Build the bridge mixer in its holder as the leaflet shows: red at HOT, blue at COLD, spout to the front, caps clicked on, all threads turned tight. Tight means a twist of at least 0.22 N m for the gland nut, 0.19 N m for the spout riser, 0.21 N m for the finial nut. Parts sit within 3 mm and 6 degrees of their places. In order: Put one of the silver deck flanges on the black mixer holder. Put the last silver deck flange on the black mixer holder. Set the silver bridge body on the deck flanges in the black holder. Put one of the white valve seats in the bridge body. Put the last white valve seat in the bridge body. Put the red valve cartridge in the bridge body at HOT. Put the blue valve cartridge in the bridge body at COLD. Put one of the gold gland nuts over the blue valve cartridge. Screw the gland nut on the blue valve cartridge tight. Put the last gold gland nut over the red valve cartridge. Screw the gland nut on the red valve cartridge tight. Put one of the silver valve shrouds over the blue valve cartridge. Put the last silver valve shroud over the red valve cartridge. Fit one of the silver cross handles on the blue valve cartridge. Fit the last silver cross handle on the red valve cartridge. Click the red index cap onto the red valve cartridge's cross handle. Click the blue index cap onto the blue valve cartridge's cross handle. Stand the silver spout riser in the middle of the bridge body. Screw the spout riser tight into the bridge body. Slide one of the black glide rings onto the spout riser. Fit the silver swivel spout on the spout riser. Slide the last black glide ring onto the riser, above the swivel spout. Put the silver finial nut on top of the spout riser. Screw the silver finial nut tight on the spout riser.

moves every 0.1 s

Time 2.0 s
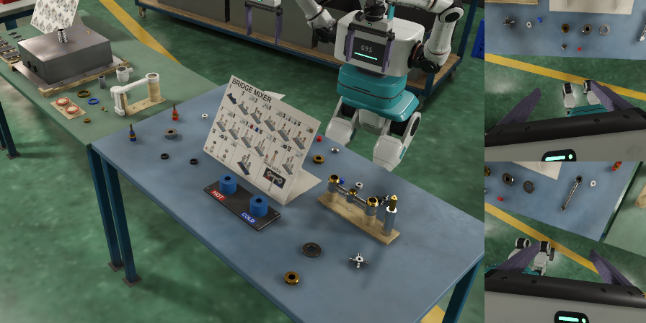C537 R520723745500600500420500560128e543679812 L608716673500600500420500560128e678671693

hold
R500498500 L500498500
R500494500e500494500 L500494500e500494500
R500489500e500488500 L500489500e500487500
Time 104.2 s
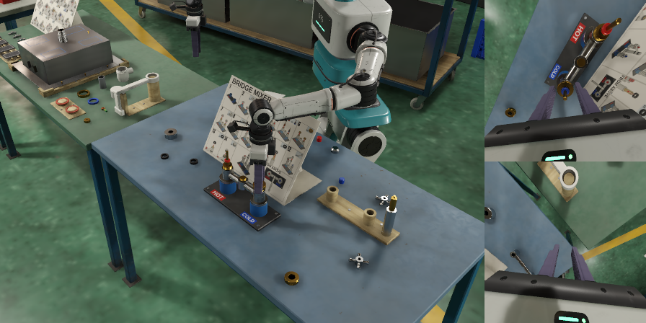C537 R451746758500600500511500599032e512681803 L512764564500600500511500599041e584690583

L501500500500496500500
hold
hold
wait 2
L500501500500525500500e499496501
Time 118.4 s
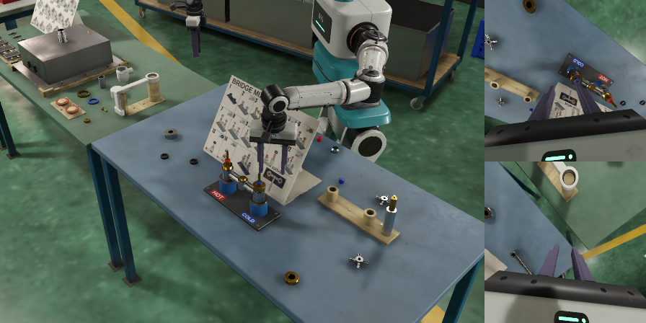C537 R451746758500600500511500599032e512682803 L522745559500599514400499508054e589686582

L519509485508469500500
L518511482507469501500
L517512479507468502505
L516513477507468504500
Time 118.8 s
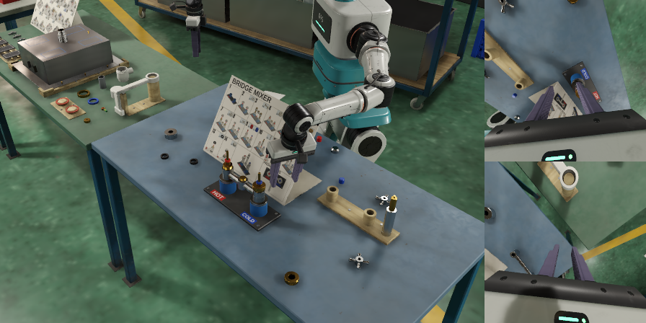C537 R451746758500600500511500599032e512682803 L530750551490597524408500460059e597689580

L514515475506469505500
L512516473506469505500
L509517472505469505500
L506518470504468506500
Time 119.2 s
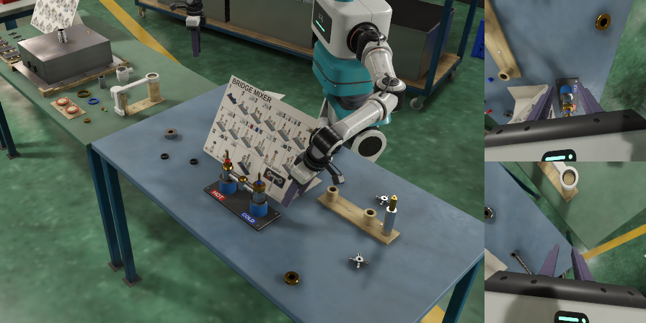C537 R451746758500600500511500599032e512682803 L535757539471593523437500422059e605692579

L505518468504468507504
L503518467503469508500
L500518466501469508505
L499517465500468508500
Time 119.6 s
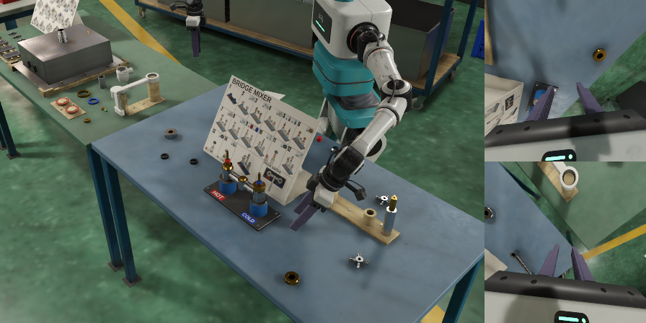C537 R451746758500600500511500599032e512682803 L537765524453588509481500402059e610694579

L497517466500468508506
L496516467499469508500
L494515468498469508500
L494514470497469507500
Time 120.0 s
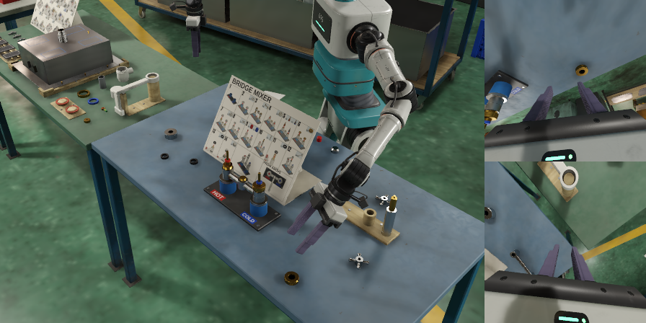C537 R451746758500600500511500599032e512682803 L535772509444581483530501404065e613695580

L495513473496470506500
L496510478496474505500
L496507483496478505500
L496506485496480504500
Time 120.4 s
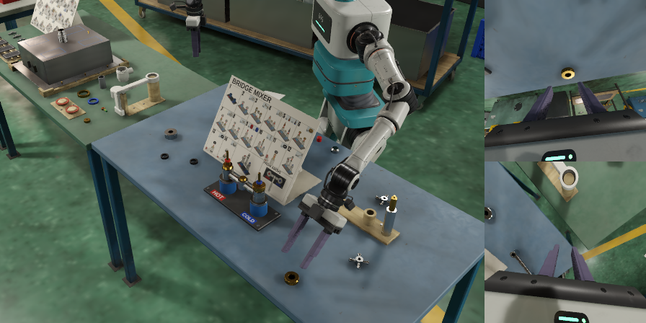C537 R451746758500600500511500599032e512682803 L534777499450576457565500424065e612696580

Re501500500 L496506486496483503500e486501499
L496506487497487503500
L497504492499492502500
L501505498500497500500
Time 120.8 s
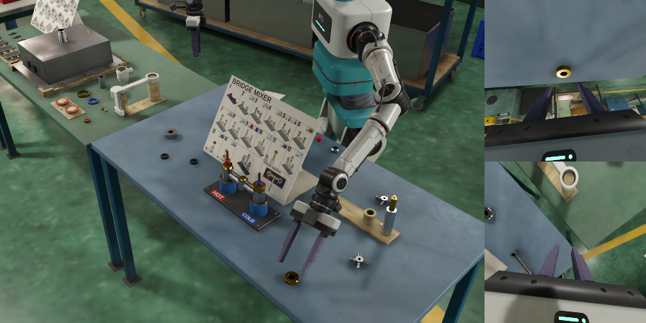C537 R451746758500600500511500599032e512682803 L532780494457572446579500438065e607697580

L501503499
hold
L500501500
hold
hold
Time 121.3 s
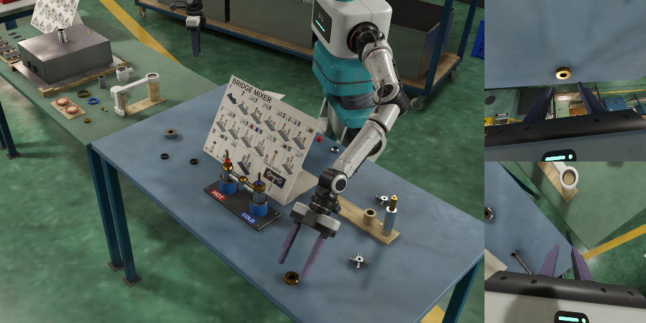C537 R451746758500600500511500599032e512682803 L532780494457572445579500438065e607697580

L500505500
L500510500
L499515500
L499518500
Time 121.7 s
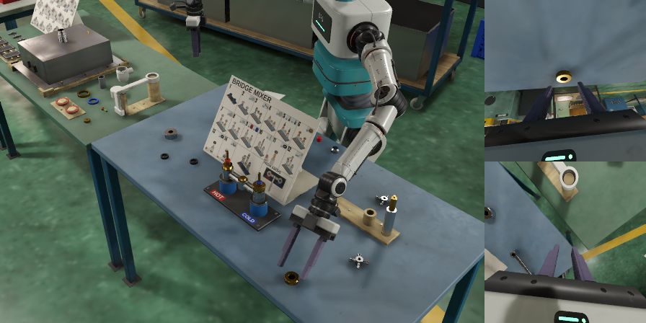C537 R451746758500600500511500599032e512682803 L532784494457572445579500438065e604698580

L500516500
L500512499500500500464
L500507499
hold
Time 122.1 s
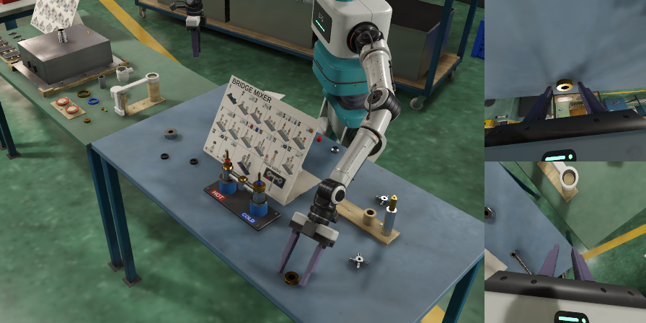C537 R451746758500600500511500599032e512682803 L532790494457572445579500438065e601702580

hold
hold
hold
hold
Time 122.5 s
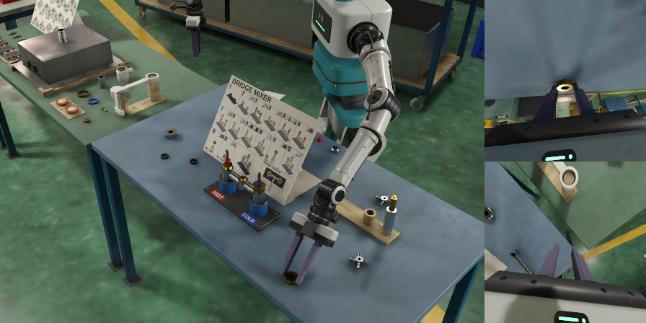C537 R451746758500600500511500599032e512682803 L532790494457572445579500438040e601702580

hold
hold
L495490505500502500500
L489479512500506500500
L478471525500515500500
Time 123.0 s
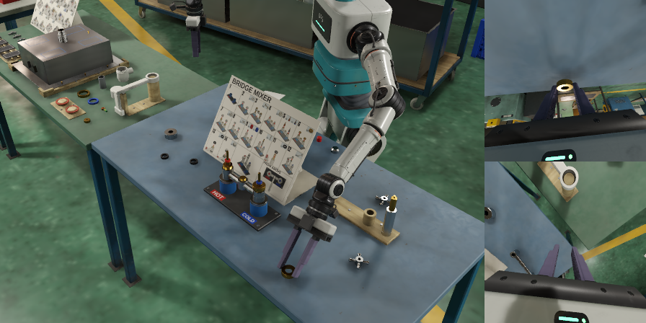C537 R451746758500600500511500599032e512682803 L529784497454572448574500433040e604699580

L468468538500523500500
L463468546500525501500
L462468550500523501500
L464469552500521500500
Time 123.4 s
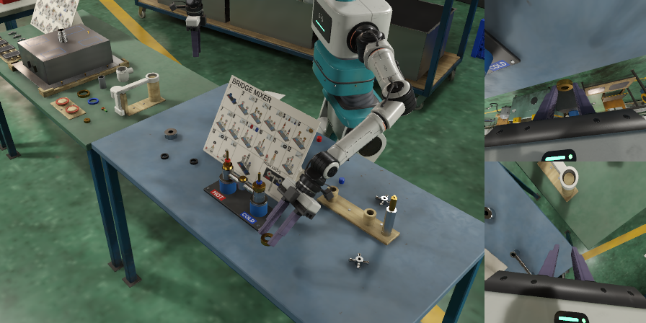C537 R451746758500600500511500599032e512682803 L513770518439572467547499412040e612695580

L466470553501520500500
L467471555501520500500
L469473557501520500500
L472473558500519501500
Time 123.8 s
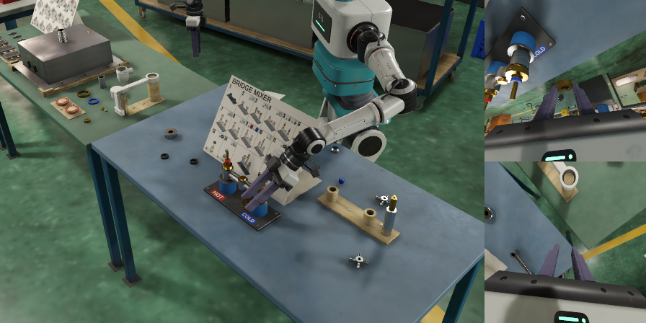C537 R451746758500600500511500599032e512682803 L500758542432572487519500402040e613693580

L474474559500519501500
L477475560501520500500
L479477561501521500500
L481479562501522500500
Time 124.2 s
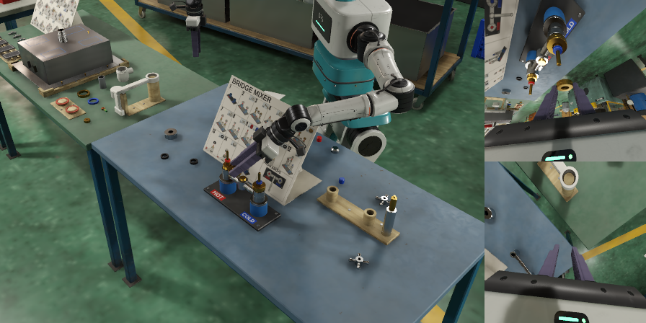C537 R451746758500600500511500599032e512682803 L490747568431572508488499401040e610693579

Re501500500 L484482561500524500500e483495499
L488487553500524500500
L492491542501521500500
L496501529501514500500
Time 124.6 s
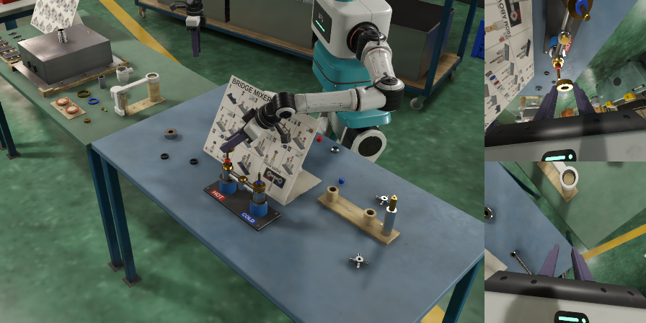C537 R451746758500600500511500599032e512682803 L485743590438572530456500410040e603691579

L498507517500507500500
L499507508
L499505503
L500503500
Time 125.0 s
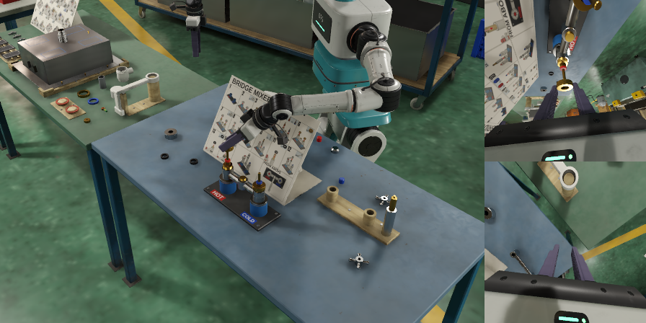C537 R451746758500600500511500599032e512682803 L485745593439572532453500412040e601692580

hold
L500501499
hold
L500500500
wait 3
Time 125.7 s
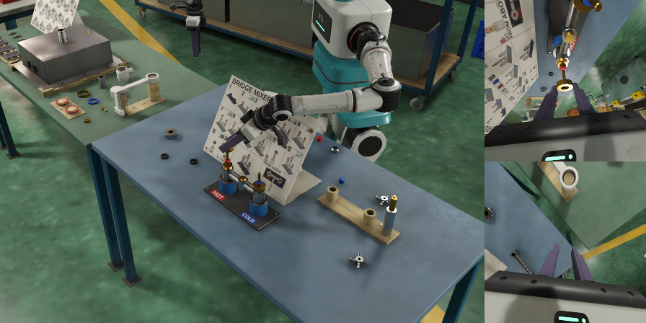C537 R451746758500600500511500599032e512682803 L485746593439572532453500412040e601692580

L499501499
L499505499
L500510500
L501514500
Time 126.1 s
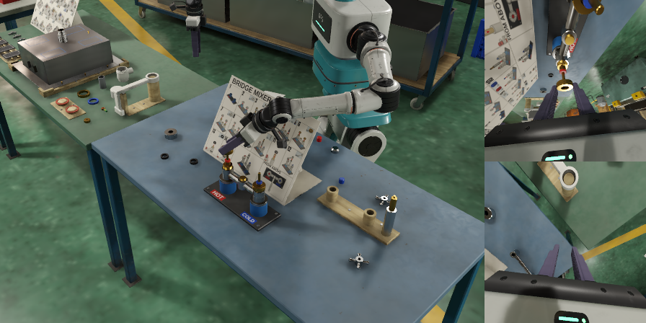C537 R451746758500600500511500599032e512682803 L485749593439572532453500412040e600692580

L501517500
L500518500
L500519500
L500518500
